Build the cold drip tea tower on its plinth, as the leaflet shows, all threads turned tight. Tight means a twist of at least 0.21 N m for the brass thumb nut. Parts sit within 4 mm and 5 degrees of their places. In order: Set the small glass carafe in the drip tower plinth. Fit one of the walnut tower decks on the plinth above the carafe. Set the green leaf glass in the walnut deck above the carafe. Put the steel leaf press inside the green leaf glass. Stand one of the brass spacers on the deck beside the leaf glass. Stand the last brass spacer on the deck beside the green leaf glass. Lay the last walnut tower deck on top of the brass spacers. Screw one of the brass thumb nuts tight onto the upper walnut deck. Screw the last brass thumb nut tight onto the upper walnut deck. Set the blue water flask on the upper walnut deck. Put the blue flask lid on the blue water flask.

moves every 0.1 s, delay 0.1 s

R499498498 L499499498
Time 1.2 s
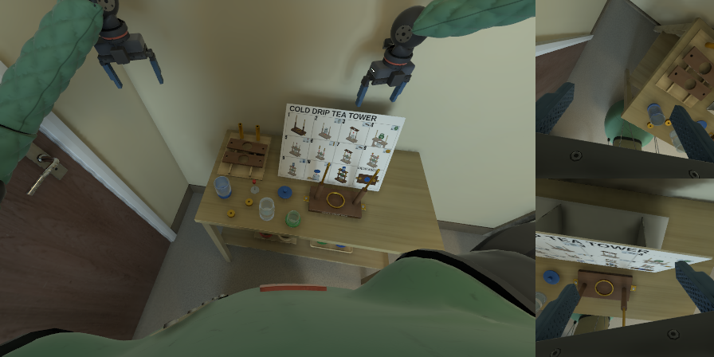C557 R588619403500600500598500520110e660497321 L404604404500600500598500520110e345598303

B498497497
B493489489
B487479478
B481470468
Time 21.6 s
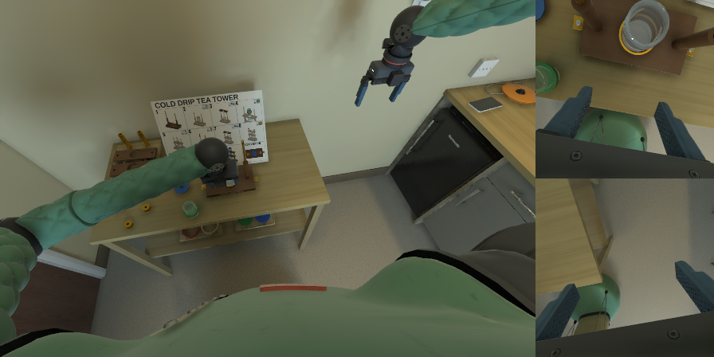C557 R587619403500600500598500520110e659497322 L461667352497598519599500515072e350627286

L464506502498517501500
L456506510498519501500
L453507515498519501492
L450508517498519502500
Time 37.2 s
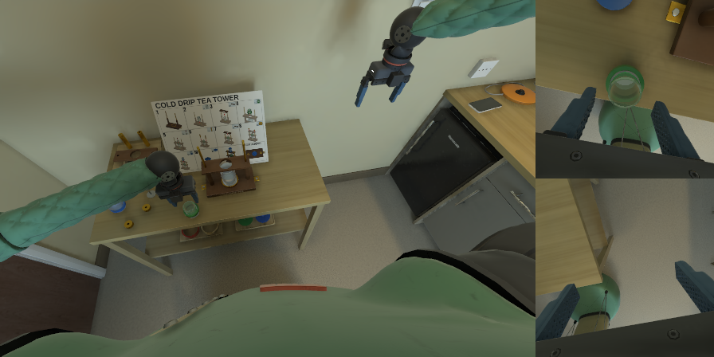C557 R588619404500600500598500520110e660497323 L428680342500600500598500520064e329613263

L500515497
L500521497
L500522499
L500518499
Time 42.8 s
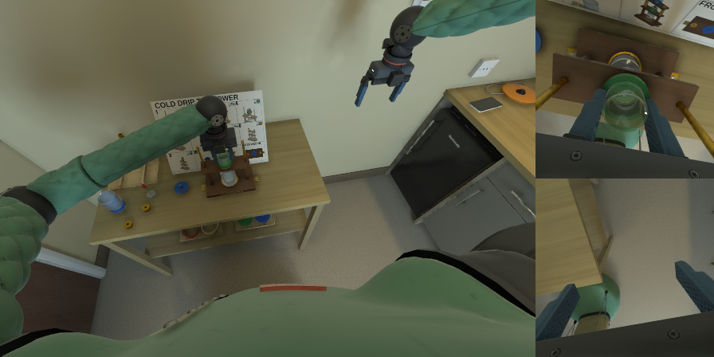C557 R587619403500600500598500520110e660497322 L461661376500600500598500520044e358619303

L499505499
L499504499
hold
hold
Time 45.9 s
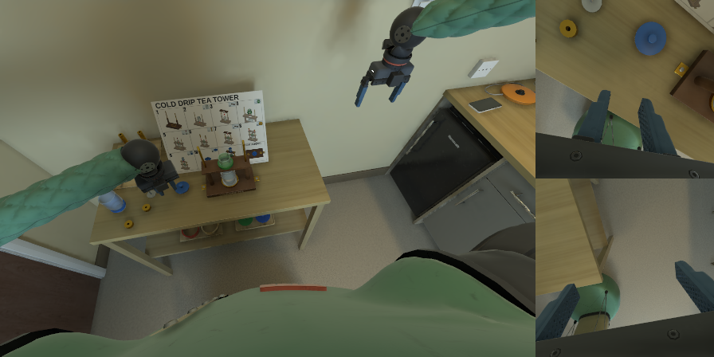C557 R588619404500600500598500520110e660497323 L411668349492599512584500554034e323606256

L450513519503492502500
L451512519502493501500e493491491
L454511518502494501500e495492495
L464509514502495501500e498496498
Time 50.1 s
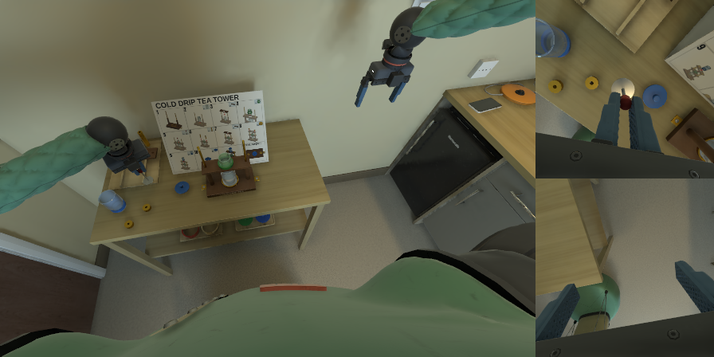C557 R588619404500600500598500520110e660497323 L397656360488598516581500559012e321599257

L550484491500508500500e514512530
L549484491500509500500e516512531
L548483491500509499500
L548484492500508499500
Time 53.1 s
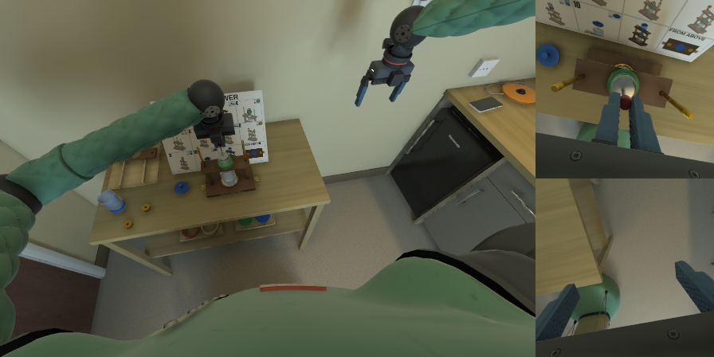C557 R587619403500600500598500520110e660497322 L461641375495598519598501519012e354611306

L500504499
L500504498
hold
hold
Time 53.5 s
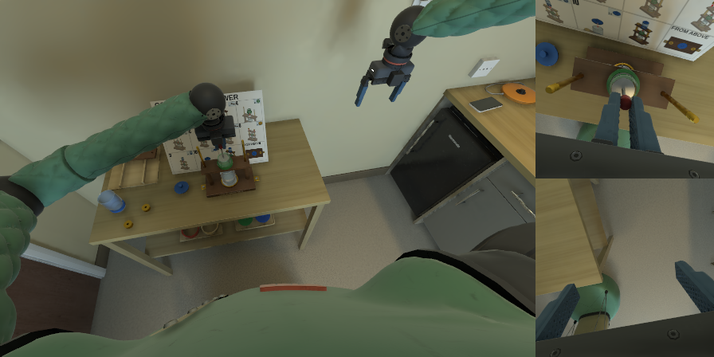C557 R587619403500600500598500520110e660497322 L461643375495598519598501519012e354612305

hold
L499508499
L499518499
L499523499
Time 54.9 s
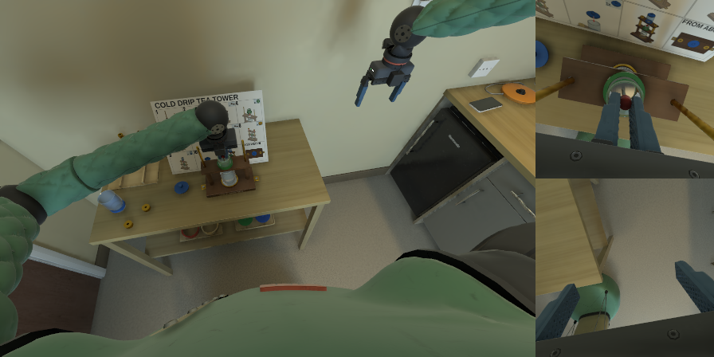C557 R587619403500600500598500520110e659497322 L461656376495598519598501519012e355616302

L499505499
L499499499
hold
hold
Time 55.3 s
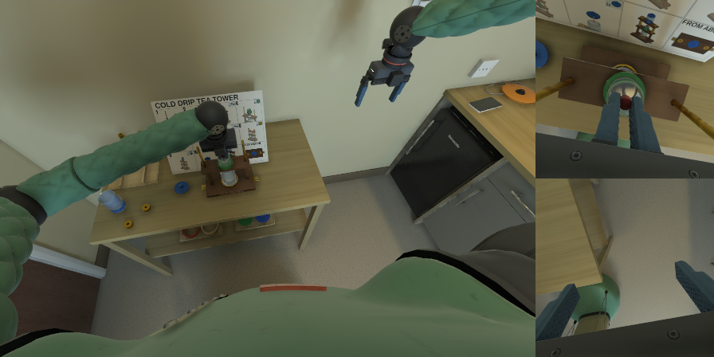C557 R587619403500600500598500520110e659497322 L461656376495598519598501519012e355616302

hold
hold
hold
L499499498500500500516
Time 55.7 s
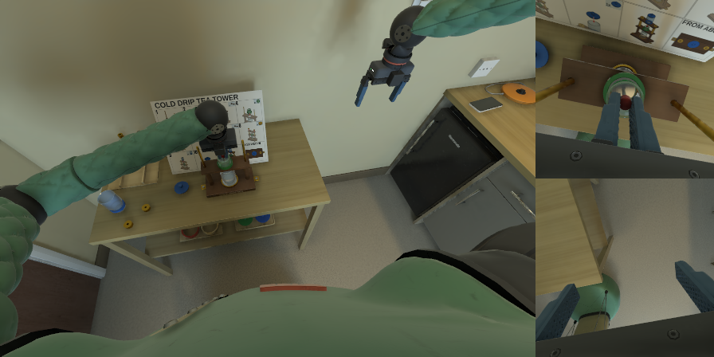C557 R587619403500600500598500520110e660497322 L461656376495598519598501519012e355616302

hold
hold
hold
L500498499
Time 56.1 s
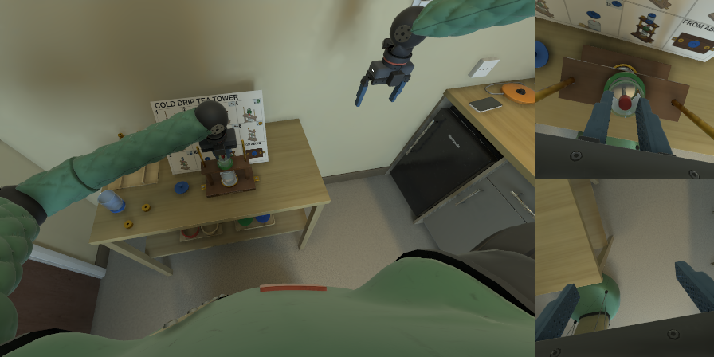C557 R587619403500600500598500520110e660497322 L461656375495598519598501519028e355616302

hold
hold
L499497499
L499488499
L499476499
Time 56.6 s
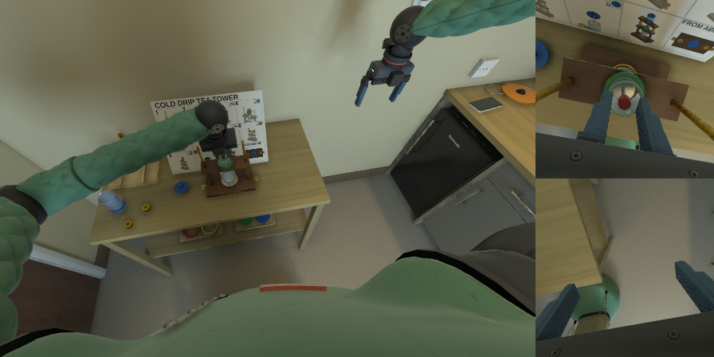C557 R587619403500600500598500520110e660497322 L461654376495598519598501519028e355615302

L496463499
L490456500500499500500
L481460501500498500500e490480504
L473466502500497500500
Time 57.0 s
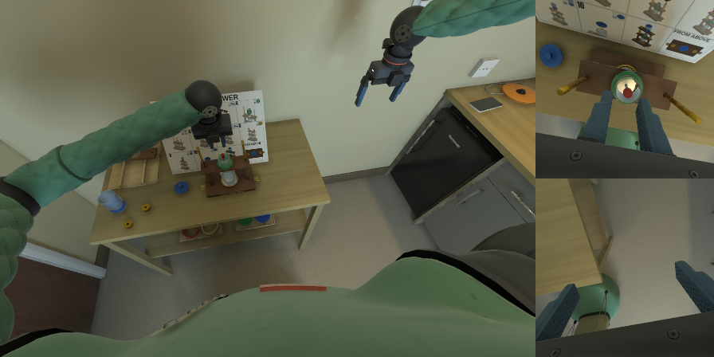C557 R587619403500600500598500520110e659497322 L456637376495598519598501521028e351608304

L462478502500495500500
L454485504501494500500
L448493505500493500500
L447498506500493500500
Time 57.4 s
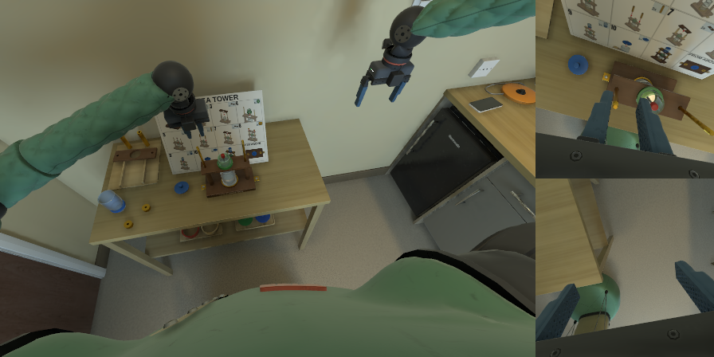C557 R587619403500600500598500520110e660497322 L438630378493598519596501529028e341603296

L446503509500493500500e478490476
L447507513500493500500e481490479
L450510516501493500500
L452513520501493500512
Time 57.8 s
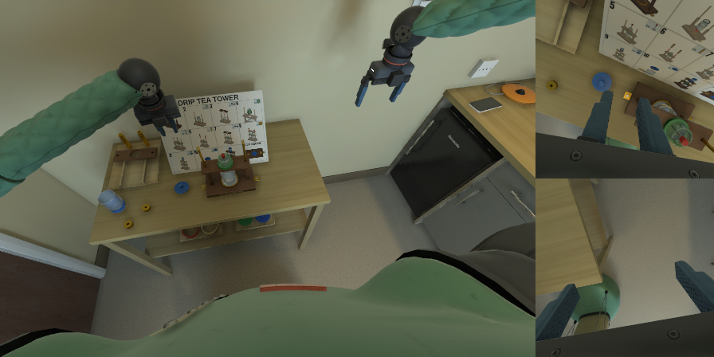C557 R588619403500600500598500520110e660497322 L415633384492598518592501539028e332598285

L455517523500493500500
L458519525500493500500
L461521527501493500500
L461522529501493500500
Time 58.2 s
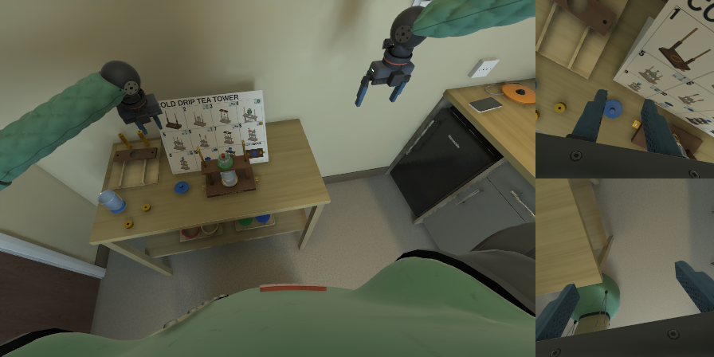C557 R588619403500600500598500520110e660497322 L396642395490598517587500549040e330599282

L462523530501494501500e507504510
L462523530501494501500e509504513
L463523529501493500500e511506514
L464522529501493500500e513506516
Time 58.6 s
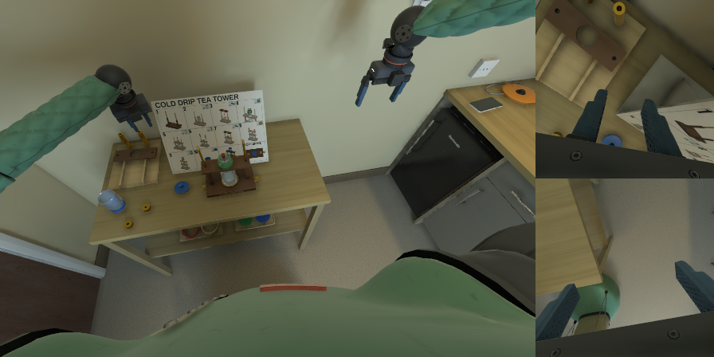C557 R588619403500600500598500520110e660497322 L380653409488598516582500557040e333600284

L462523530501494500500
L465522528501494500500
L471521522501494500500
L479520517501496500500
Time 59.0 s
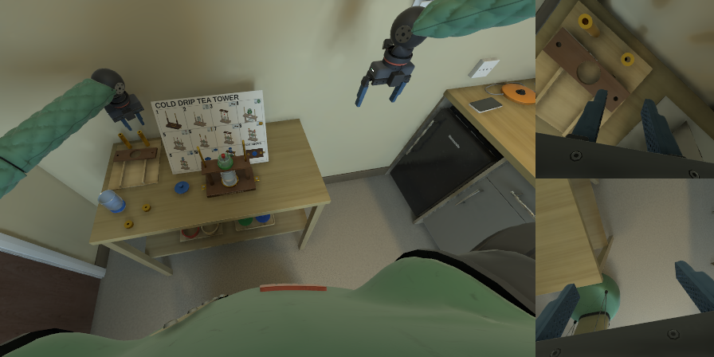C557 R588619403500600500598500520110e661497321 L364664421487598515576500565040e337603290

L487519509
L495518504
L499511500500500501500
hold
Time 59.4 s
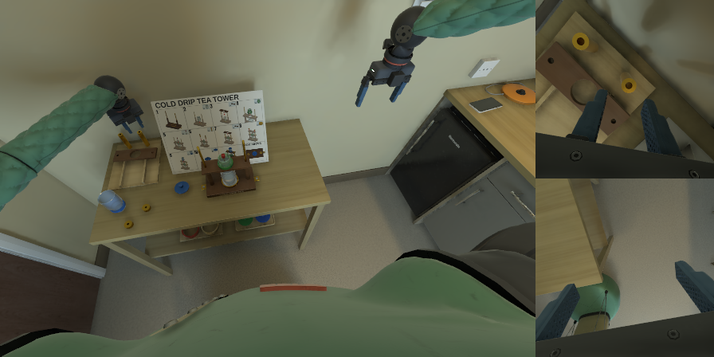C557 R588619403500600500598500520110e661497321 L361671424487598515575500566040e340605291

hold
L499508502
L499519504
L498527504e514509511
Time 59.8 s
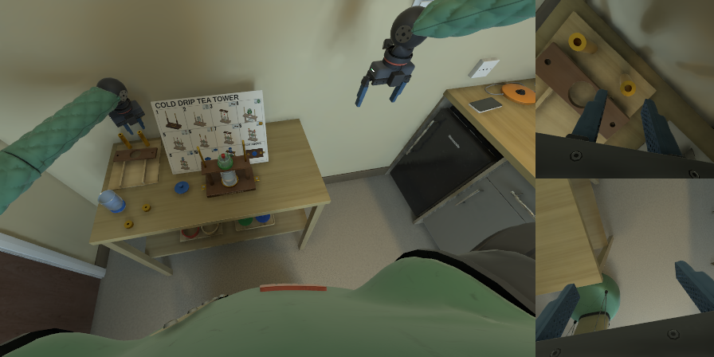C557 R588619403500600500598500520110e660497322 L361676425486598515575500566040e342607293

L496529504
L496523503
L498514501
L499506500
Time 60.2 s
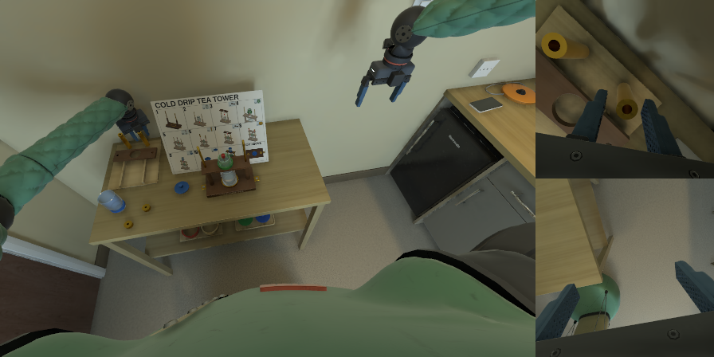C557 R588619403500600500598500520110e661497321 L359686426486598515575500566040e345610294

L499502499
L499500499
hold
L499499499500500499460
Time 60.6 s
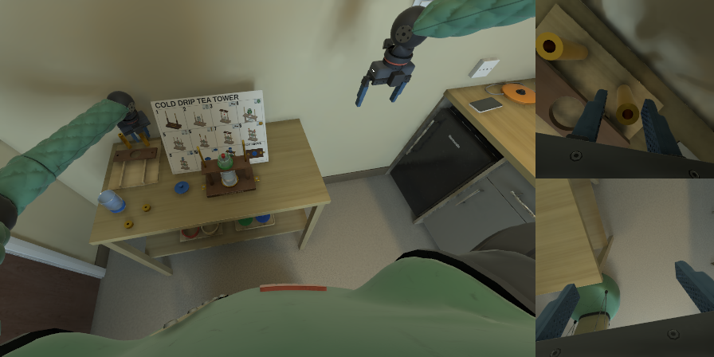C557 R588619403500600500598500520110e660497321 L359687427486598515575500566040e345610295

L499499499
L499499499501500500500
L500498499
hold
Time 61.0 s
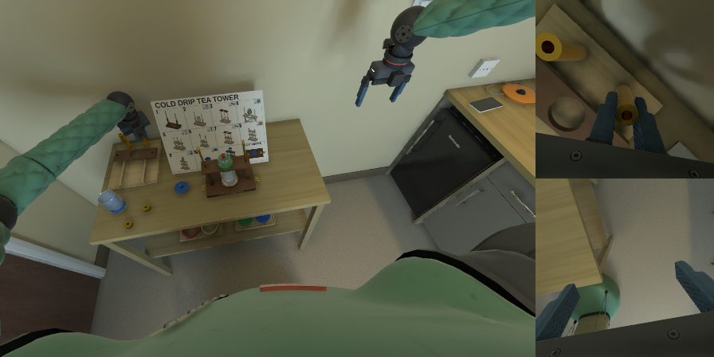C557 R588619403500600500598500520110e661497321 L359687427487598516575500566019e345611294

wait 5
L500498499
hold
hold
hold
L499487499
L500474499
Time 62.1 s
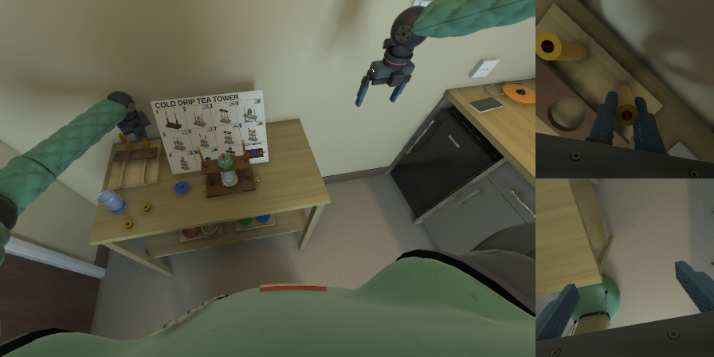C557 R588619403500600500598500520110e661497321 L359686427487598515575500566019e345610294

L500459499
L500450498e494482507
L504447494
L511452489
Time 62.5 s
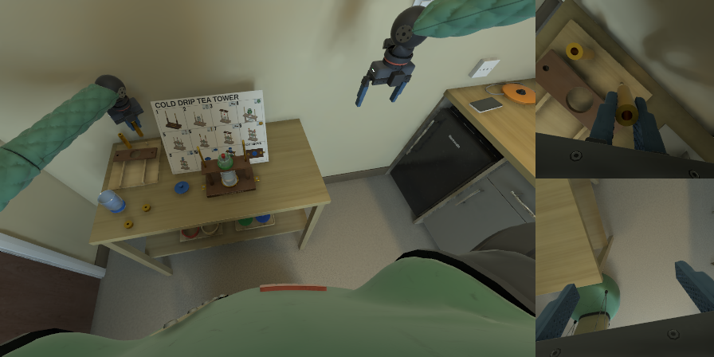C557 R588619403500600500598500520110e661497321 L360666426487598516575499566019e340603293

L518459483499503500500
L525467478499507500500
L532476472500509500500
L537483467500509499500e493498490
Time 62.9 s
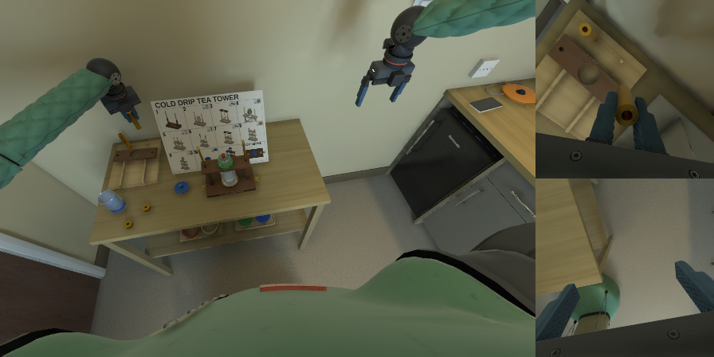C557 R588619403500600500598500520110e661497321 L371652417488598517580500559019e334599288

L540487465500509499500e494499491
L541487465500509500500e497501494
L543488467499509500500e500503498
L544487471499509499500
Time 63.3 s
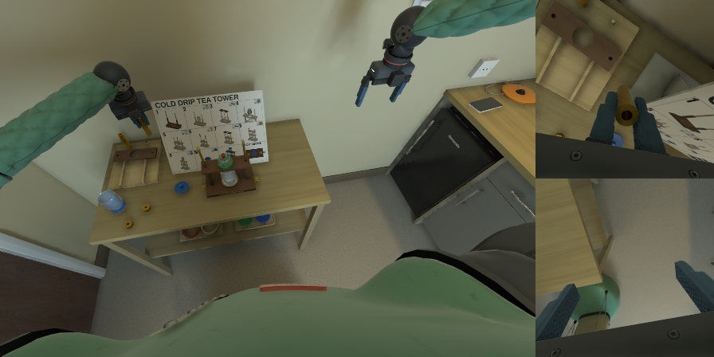C557 R588619403500600500598500520110e660497322 L389646403490598518588500548019e331598283

L548486473500510499500
L549485476500510500500
L548485479499509500500
L549484482500509499500e515503521
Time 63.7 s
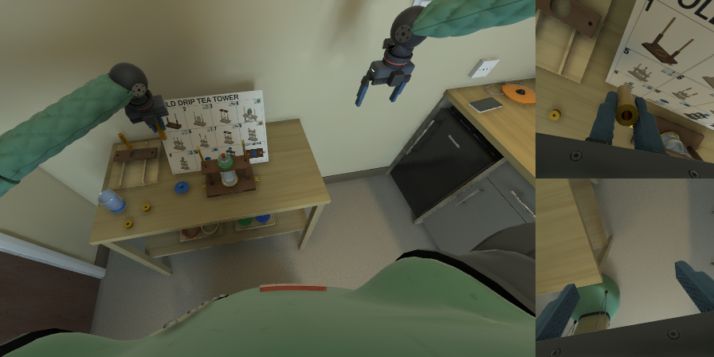C557 R588619403500600500598500520110e660497322 L410640393493598519594500535019e333600286

L552483485500509499500e518503525
L552483488500509500500e521504528
L551483489500509500500e523505529
L549482490500509500500e525504530
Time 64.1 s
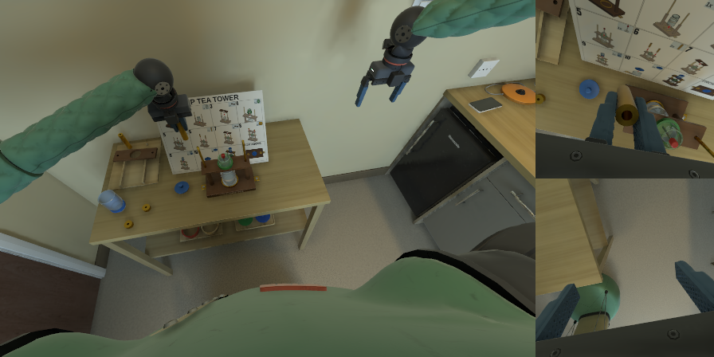C557 R588619403500600500598500520110e660497322 L433633388495598520598500522019e340601296

L551482489500509500500e526503531
L550482489500509500500
L551482489500509499500
L550482490500509499500
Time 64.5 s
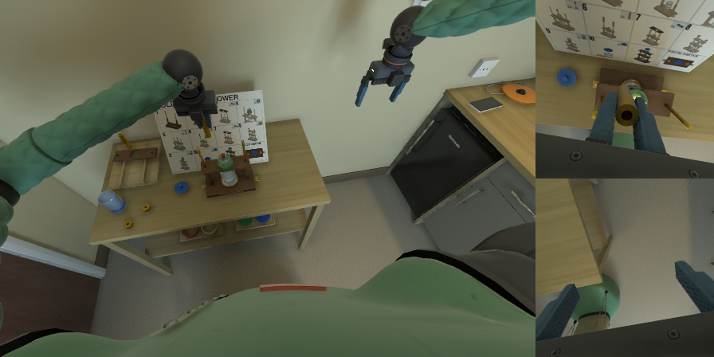C557 R587619403500600500598500520110e660497322 L456626383498598520600500508019e351602309

L549483490500509500500e532496532
L545484490500508500500e524480532
L535491492500506499500e519481525
L524498494500505499500
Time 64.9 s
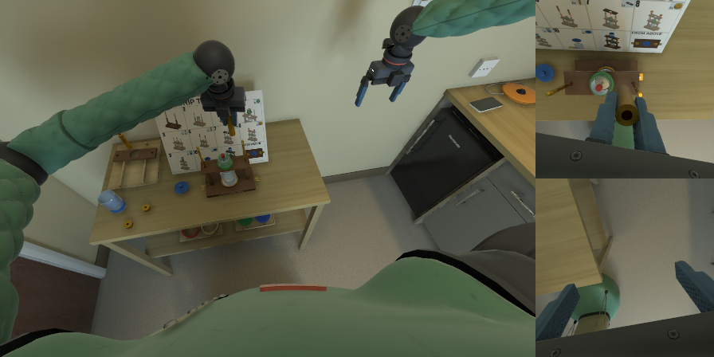C557 R587619403500600500598500520110e659497322 L475620380501598520600500496019e361596321

L512508496
L505512498
L501508498500500500500
hold
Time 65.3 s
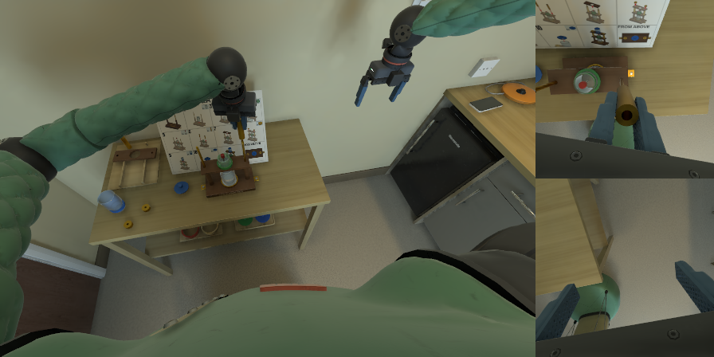C557 R587619403500600500598500520110e659496322 L479625379502598520600500494019e364598322

hold
hold
L499501499
L499503499
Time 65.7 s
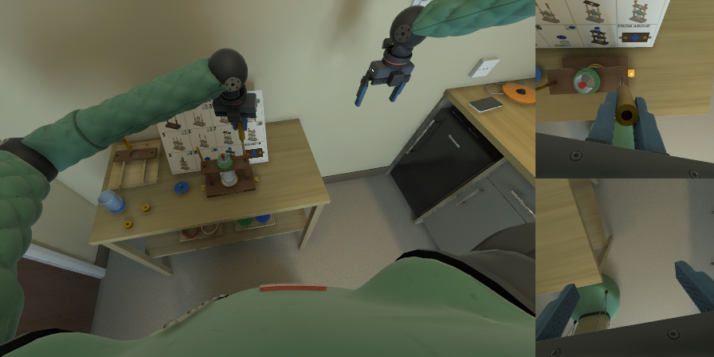C557 R587619403500600500598500520110e659497322 L479625379501598520600500494019e364599322

L499504498
L499504498
L499504499
L499503499
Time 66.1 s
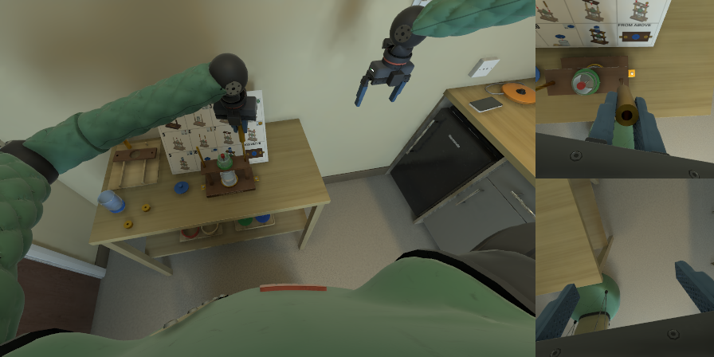C557 R587619403500600500598500520110e659496322 L479628379501598520600500494019e364600321

L499503498
L499504498
L499504499
L499504499
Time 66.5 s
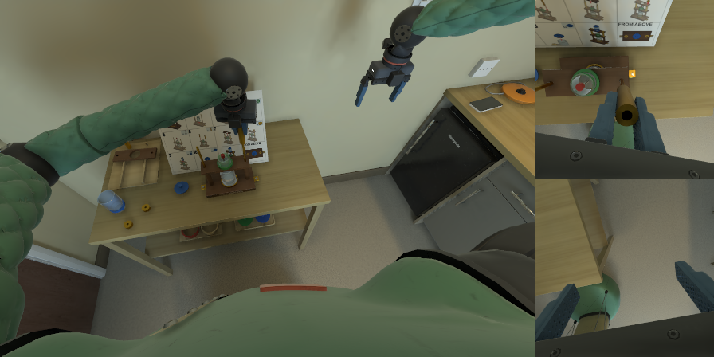C557 R587619403500600500598500520110e659497322 L479630379501598520600500494019e364601320

L500503498
L500503498
L499503499
hold
